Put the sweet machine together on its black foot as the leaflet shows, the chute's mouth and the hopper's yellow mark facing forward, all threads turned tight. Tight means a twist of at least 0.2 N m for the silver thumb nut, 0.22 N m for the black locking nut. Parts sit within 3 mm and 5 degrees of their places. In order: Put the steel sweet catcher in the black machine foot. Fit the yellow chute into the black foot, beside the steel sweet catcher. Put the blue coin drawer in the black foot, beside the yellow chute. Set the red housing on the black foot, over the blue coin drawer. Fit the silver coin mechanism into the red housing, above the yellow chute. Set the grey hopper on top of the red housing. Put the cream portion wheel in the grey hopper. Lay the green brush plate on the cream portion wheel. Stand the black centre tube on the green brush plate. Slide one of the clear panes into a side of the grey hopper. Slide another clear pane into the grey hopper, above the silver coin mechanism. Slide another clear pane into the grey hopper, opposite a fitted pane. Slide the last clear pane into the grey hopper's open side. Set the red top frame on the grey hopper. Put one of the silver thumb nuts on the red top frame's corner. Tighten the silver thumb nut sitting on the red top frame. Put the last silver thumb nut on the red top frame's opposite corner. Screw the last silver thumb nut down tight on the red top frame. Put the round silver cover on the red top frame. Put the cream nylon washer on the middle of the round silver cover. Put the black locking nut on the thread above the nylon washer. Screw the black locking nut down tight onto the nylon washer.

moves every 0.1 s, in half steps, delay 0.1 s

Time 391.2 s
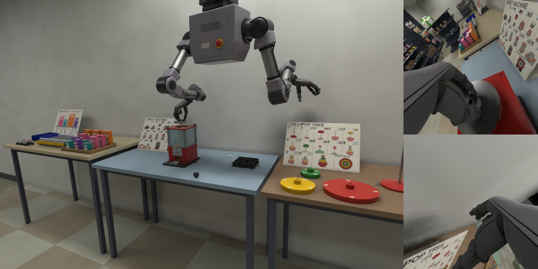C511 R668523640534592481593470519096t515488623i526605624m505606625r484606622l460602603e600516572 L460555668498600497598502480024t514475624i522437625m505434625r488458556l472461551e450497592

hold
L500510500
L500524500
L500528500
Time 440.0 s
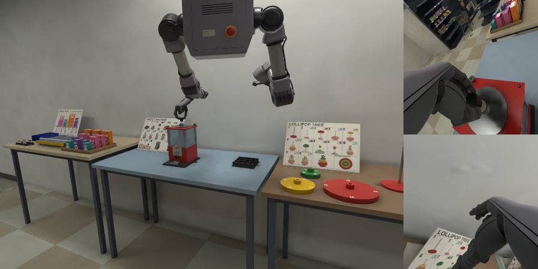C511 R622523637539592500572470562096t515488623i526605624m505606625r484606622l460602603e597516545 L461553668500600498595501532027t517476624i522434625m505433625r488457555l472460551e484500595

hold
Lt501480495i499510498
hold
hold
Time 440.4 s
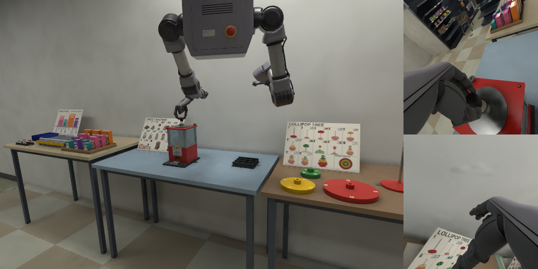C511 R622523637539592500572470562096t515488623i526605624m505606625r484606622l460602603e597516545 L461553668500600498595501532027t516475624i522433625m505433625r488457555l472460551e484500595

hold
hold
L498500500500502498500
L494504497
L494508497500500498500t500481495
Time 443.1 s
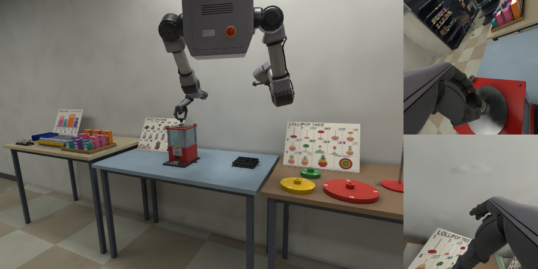C511 R622523637539592500572470562096t515488623i526605624m505606625r484606622l460602603e597516545 L461555668500600493595502532027t515475624i522433626m505432625r488457555l472460551e484499598

L500510500
L500498500
hold
hold
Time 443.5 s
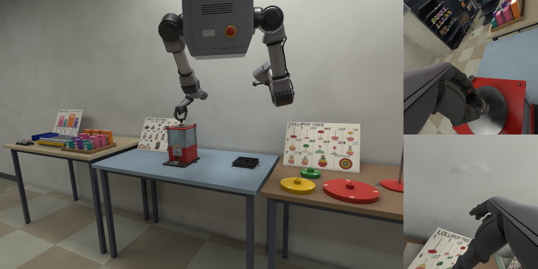C511 R622523637539592500572470562096t515488623i526605624m505606625r484606622l460602603e597516545 L461555668500600493595502532027t515475624i522433626m505432626r488457555l472460551e484499598

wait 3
L502502500m500509496
L502506498
L502508498
hold
L500500500
hold
hold
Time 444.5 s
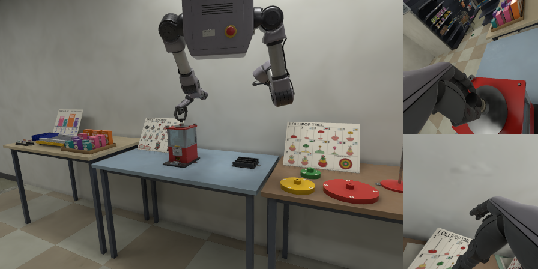C511 R622523637539592500572470562096t515488623i526605624m505606625r484606622l460602603e597516545 L461555668500600494595502532027t515475624i522433626m505432625r488457555l472460551e484499598

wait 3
L502500500500520500500
L502502500500544500500
L504502501500574500500
L504502501500600500500
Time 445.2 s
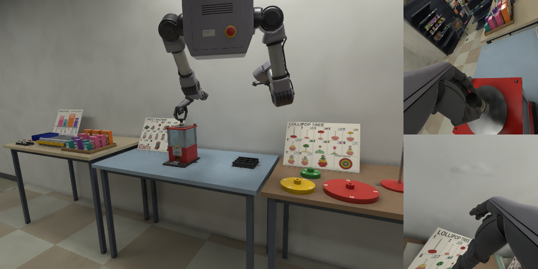C511 R622523637539592500572470562096t515488623i526605624m505606625r484606622l460602603e597516545 L461555668499600494599502511027t515475624i522433626m505432625r488457555l472460551e484504590

L504502499500612502500
L504502499500614502500
L504502497500618500500
L504502497500616500500
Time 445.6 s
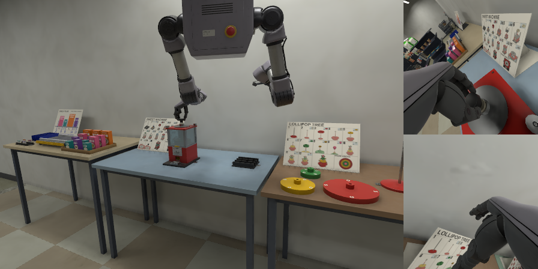C511 R622523637539592500572470562096t515488623i526605624m505606625r484606622l460602603e597516545 L461555667494600496570501428027t516475624i522433626m505432625r488457555l472460551e481514570

L503502496502616500500
L503502496502614498500
L501502496500614498500
L500502498500616498500
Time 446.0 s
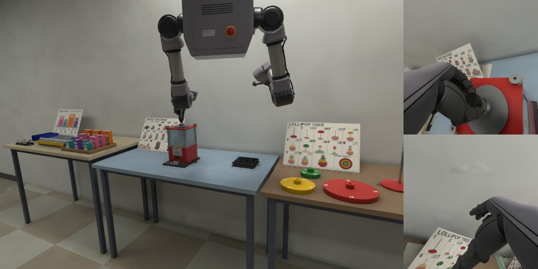C511 R622523637539592500572470562096t515488623i526605624m505606625r484606622l460602603e597516545 L461555667493600502492502400027t516475624i522433626m505432625r488457555l472460551e466517562

L500502498500614498500
L500502498498616498500
L500502498498616498500
L498502498498616498500
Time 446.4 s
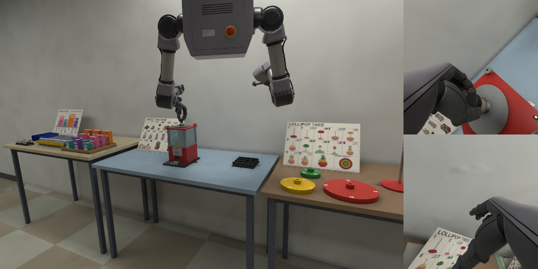C511 R622523637539592500572470562096t515488623i526605624m505606625r484606622l460602603e597516545 L461555667496600506421501439027t516476624i522433625m505433625r488457555l472460551e446512571

L498502498498616498500
L496502499496614497500t500481495
L496502499496612497500
L496502501498614500500
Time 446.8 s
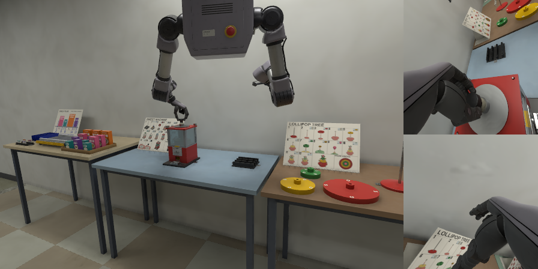C511 R622523637539592500572469562096t515488623i526605624m505606625r484606622l460602603e597516545 L461555666502600507400501508027t516475624i522433625m505433625r488457555l472460551e447502592

L498504502498610500500
L500502502496604499500
L500500500496572499500
L502500498498530502500
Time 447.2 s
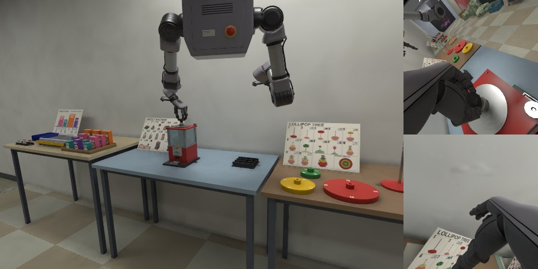C511 R622523637539592500572469562096t515488623i526605624m505606625r484606622l460602603e597516545 L460555667507600503433502574027t516475624i522433626m505432625r488457555l472460551e459486612

hold
hold
L504502501497498508500t500485496i500509497m500508498
L506500501494494513500t500494499i500504499m500503499
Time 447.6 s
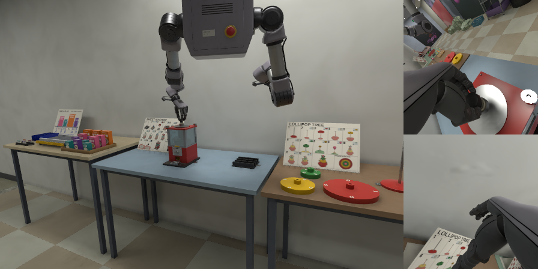C511 R622523637539592500572470562096t515488623i526605624m505606625r484606622l460602603e597516545 L460555667506600502438502578027t516475624i522433626m505432625r488457555l472460551e461485613

L506500501495480509500t500501500i500499500m500499500
L504502501499462504500
L502502500500430500500i500499500m500499500
L500502500500404500500t500500499i500499500m500499500
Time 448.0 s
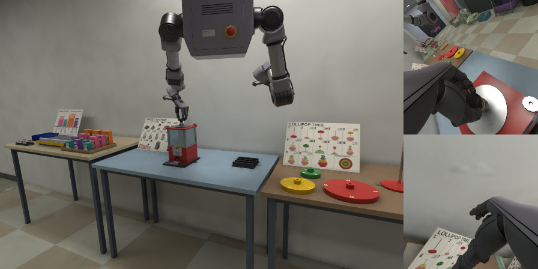C511 R623523637539592500572470562096t515488623i526605624m505606625r484606622l460602603e597516545 L461555667499600500418499557032t515478624i522431626m505431625r488457555l472460551e457491608

L498502498500388500500t501501500i500498500m500497500
L500500498502386498500t501505500i501494500m500495500r500501502l500501502
L502500498503386496500t500505500i501494499m500495500r500501505l500501504
L500500498503384496500t499503500r500501506l501502505
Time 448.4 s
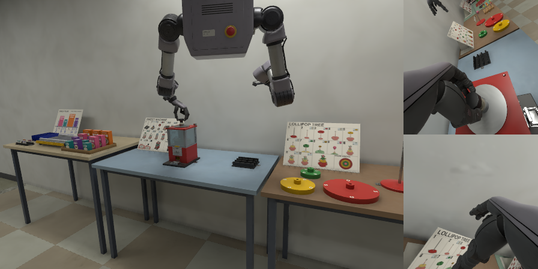C511 R622523637539592500572470562096t515488623i526605624m505606625r484606622l460602603e597516545 L461555667499600500402499479040t516481624i523426625m505427625r488458557l472461553e446506585

L502500500502388498500t499500500i500499500r500501505l500502505
L502498502502386498500r500501505l500501504
L502500502502386498500r500501504l500500503
L500500500502386500500r500501503
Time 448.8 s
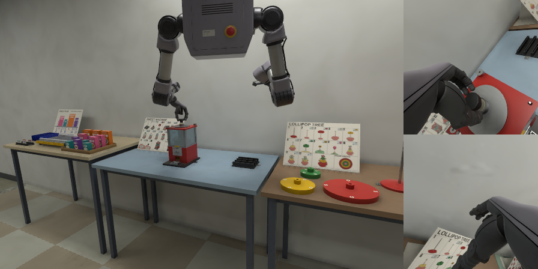C511 R622523637539592500572470562096t515488623i526605624m505606625r484606622l460602603e597516545 L461555667500600499440499420042t515482624i523424625m505425625r489459564l473462558e451514568

L500500502502386502500
L500498502502388502500r500500501
L500500502502384502500
L500500502502386502500
